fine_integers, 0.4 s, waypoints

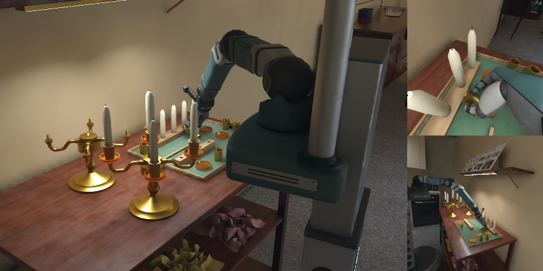R 584 -525 803, 55 21 -81, -14 -93 -34, 13, tips 15 27 124, 16 68 125, 6 44 67. Base. Camera -178 981 1503, 38 -83 -40, -90 -43 2
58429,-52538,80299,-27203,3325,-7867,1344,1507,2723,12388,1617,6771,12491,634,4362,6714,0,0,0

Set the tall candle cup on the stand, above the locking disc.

57187,-52017,82489,-27232,3349,-7853,32,1604,3618,12188,1611,5875,12292,635,4467,6324,9,0,8
